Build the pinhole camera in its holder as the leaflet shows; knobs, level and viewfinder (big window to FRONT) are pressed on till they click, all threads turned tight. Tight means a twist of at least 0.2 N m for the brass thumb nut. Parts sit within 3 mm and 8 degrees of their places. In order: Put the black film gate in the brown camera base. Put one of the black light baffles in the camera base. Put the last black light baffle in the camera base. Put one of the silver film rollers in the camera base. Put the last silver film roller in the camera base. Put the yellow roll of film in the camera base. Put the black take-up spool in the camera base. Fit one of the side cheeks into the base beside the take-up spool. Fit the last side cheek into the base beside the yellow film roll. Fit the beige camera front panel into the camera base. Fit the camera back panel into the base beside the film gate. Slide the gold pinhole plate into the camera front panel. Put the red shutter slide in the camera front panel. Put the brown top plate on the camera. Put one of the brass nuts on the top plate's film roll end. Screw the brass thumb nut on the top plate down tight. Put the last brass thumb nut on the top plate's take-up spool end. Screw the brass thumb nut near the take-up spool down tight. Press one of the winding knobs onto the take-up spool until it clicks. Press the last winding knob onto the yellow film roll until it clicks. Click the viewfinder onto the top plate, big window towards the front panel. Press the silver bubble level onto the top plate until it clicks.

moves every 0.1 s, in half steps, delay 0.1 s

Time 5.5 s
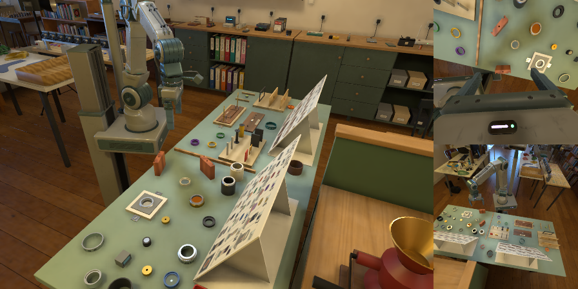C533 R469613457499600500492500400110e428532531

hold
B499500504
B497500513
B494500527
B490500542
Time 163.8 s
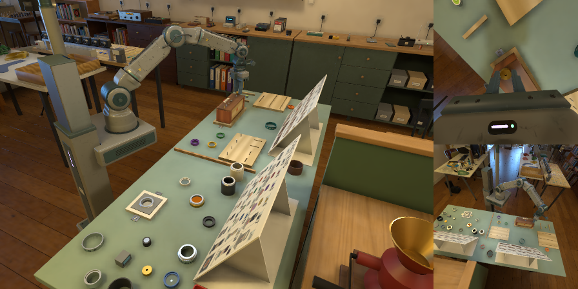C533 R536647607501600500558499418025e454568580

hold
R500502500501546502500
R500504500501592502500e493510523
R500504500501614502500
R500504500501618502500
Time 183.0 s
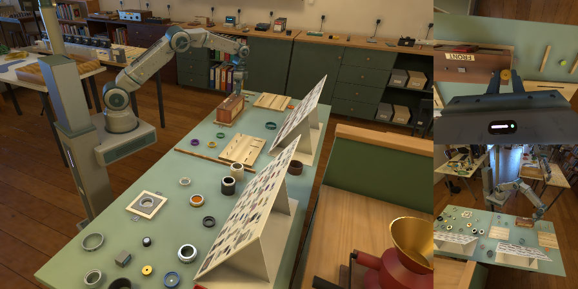C533 R536648607500600499525501597023e461568567

hold
R499500498500504500500
R499500498500540500500
R499502498500586500500
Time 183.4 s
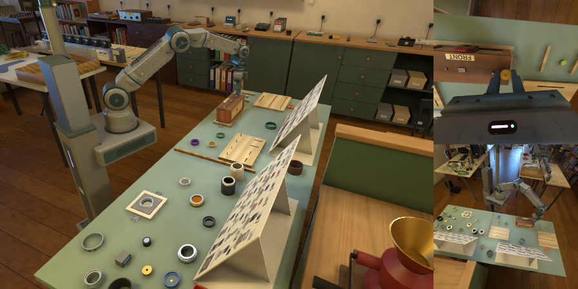C533 R536648607500600499529501596023e461568567

R499502498500614500500
R500502500500620500500
R500502500500622500500
R500502500498622501500
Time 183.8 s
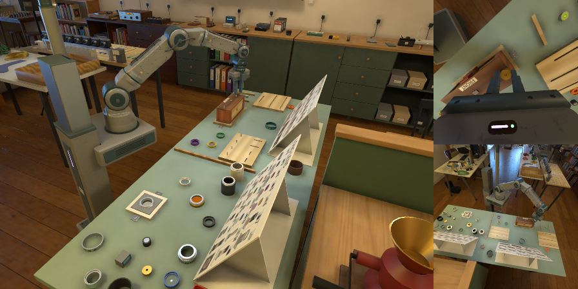C533 R536648607500600500588500547023e459568571

R500502500498622501500e487504530
R500502500500620500500
R500502500500620500500
R500502500501620502500
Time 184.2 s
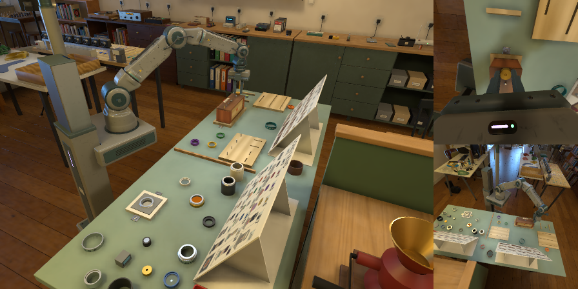C533 R536648607500600500593500464023e456568576

R500502500501620502500
R500502500501620502500
R500502500500622500500
R502502499500622500500e489512529
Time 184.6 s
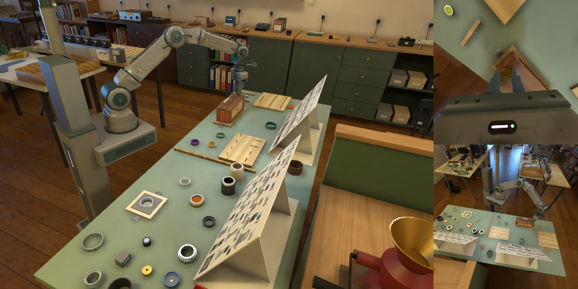C533 R536648607500600500533500406023e454569581

R502502499500620500500
R502502499500620500500
R499502498500620500500
R499502498500620500500
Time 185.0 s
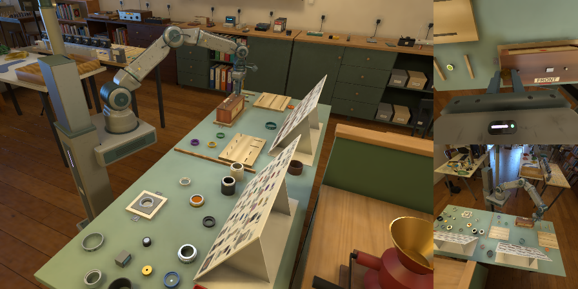C533 R536648607500600500450500413023e452571586

R499502498500622500500
R500502500501622502500
R499502498501620502500
R499502498498620501500
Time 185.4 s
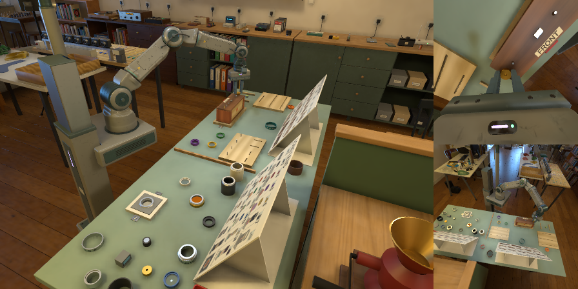C533 R536648607500600500402500482023e451573591

R499502498498620501500e493522530
R499502498500620500500
R499502498500622500500
R499502498500618500500
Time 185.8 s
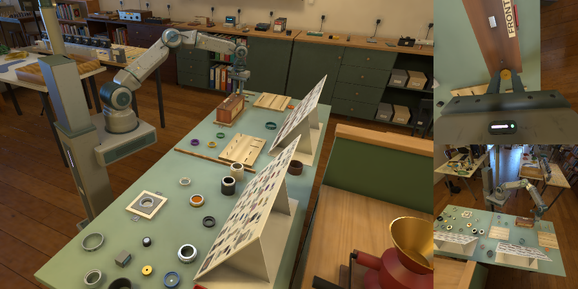C533 R536648607500600500422500562023e449577596

R499502498500582500500
R499502498501536502500
hold
hold
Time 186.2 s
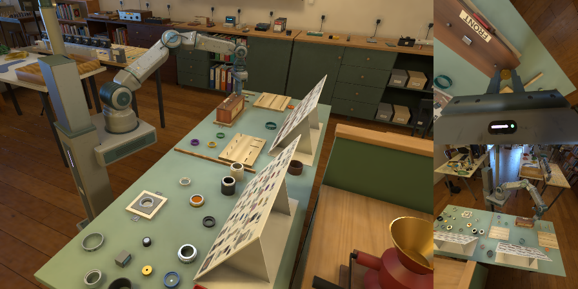C533 R536648607500600500459500591023e449579598

R499502498500500500510
R499502498500500500508
R500500500500496500500
R501498502500462500500
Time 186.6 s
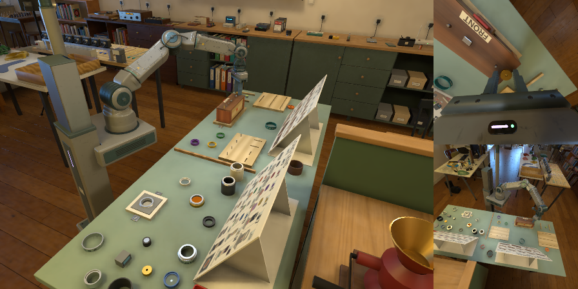C533 R536648607500600500460500591031e449579598

R500496500500418500500
R500496500500390500500
R500498500500382500500
R500498500500382500500
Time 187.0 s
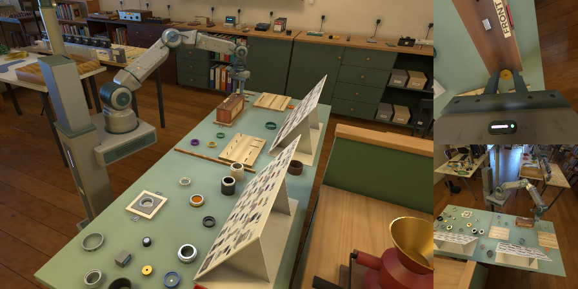C533 R536648607500600500416500554031e449577596

R500500500500384500500e505488483
R500498500500384500500
R500500500500382500500
R502500499500382500500
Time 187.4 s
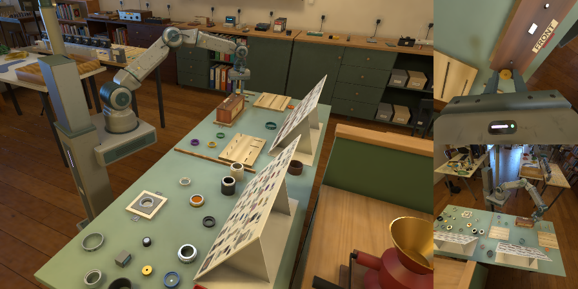C533 R536647607499600499404499473031e451574592

R499500498500384500500
R500500500500384500500
R498498501500382500500
R500498500500382500500
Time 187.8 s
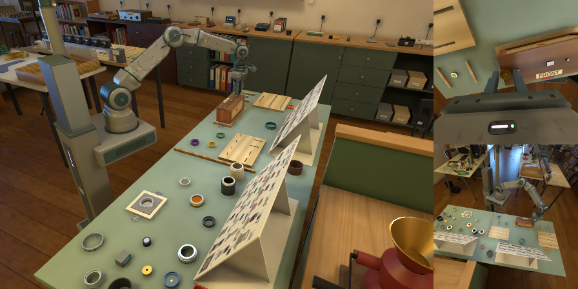C533 R536648607499600499455499411031e452571587

R500500500500384500500
R500500500500384500500
R500500500500382500500e507494483
R499498498500382500500
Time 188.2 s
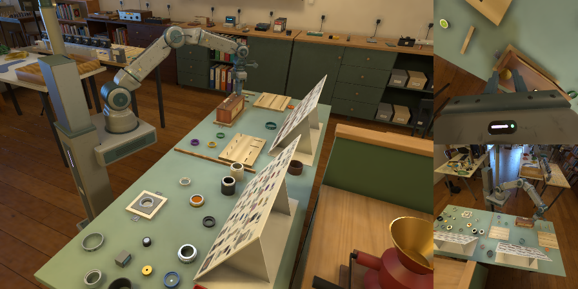C533 R536647607500600499536499407031e454569582

R500500500500382500500
R500500500500384500500
R500500500500384500500
R500500500500384500500
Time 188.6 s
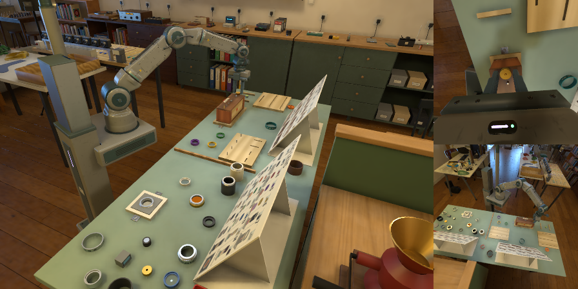C533 R536647607500600499594500465031e456568578

R500500500502382499500
R500500500502382499500
R500500500500382500500
R500500500500384500500
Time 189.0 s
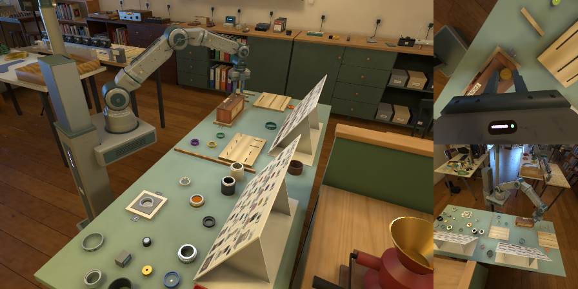C533 R536647607500600500589500546031e458568572

R500500500500384500500
R499498498500384500500
R500500500502382499500
R500502500502382499500e507502483
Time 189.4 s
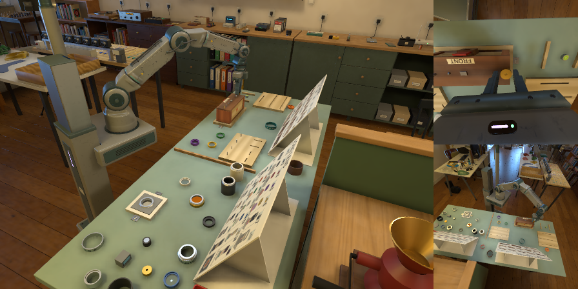C533 R536647607499600499525501597031e461568568

R499504498502386499500
R498502501500420500500
R500502500500466500469
hold
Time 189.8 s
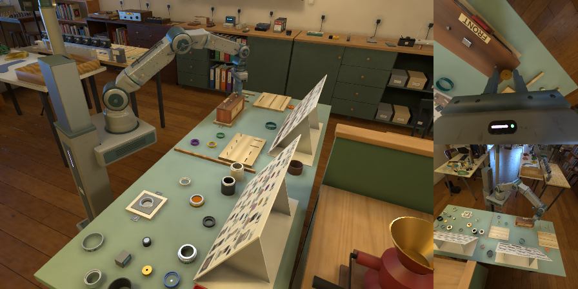C533 R536648607499600499460500592027e462569564

R500500500
R500500500500500500500
R500500500500502500500
R500500500500536500500
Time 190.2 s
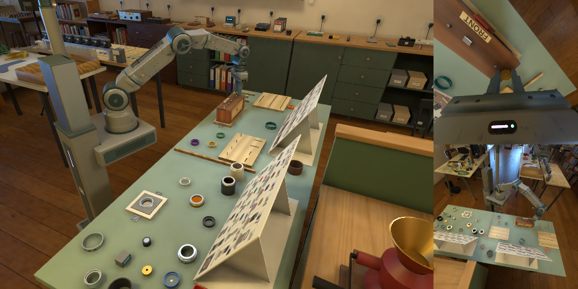C533 R536648607499600499459500591023e462569564

R500500500500580500500
R500502500500608500500
R500502500500614500500
R500502500498614501500
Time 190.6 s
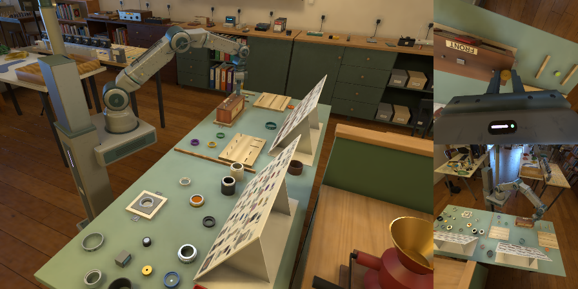C533 R536648607500600500515500599023e461568567

R500502500498614501500
R499502498498614501500
R499502498498612501500
R499502498500612500500
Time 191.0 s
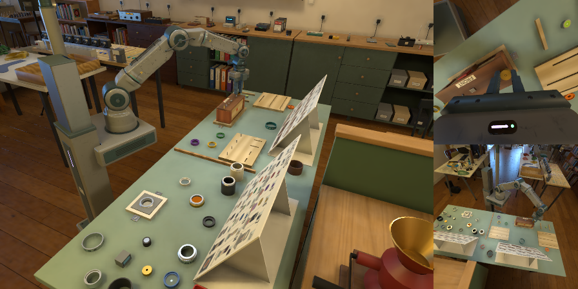C533 R536648607500600500582500557023e459568571

R499502498501614502500
R499502498499614503500
R499502498499614503500
R499502498499614503500
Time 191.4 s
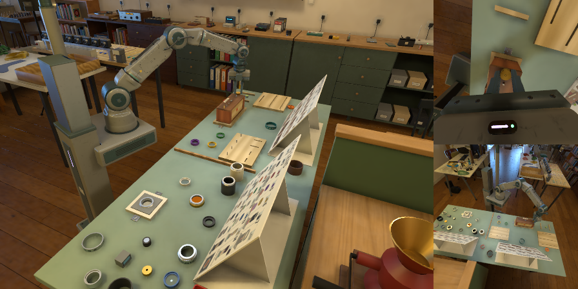C533 R536648607500600500598500480023e457568575

R497502499500614500500
R497502499500614500500
R497502499499614503500e489510529
R497502499499614503500
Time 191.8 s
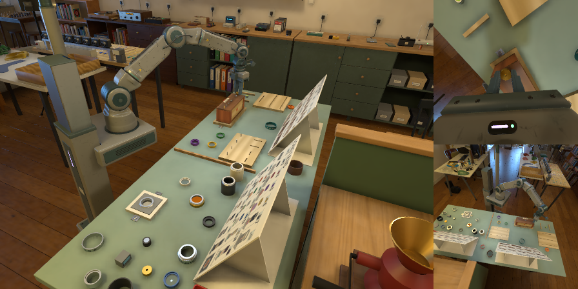C533 R536648607500600500553500415023e455569580

R497502499501614502500
R497502499500614500500
R499502498500614500500
R499502498501612502500
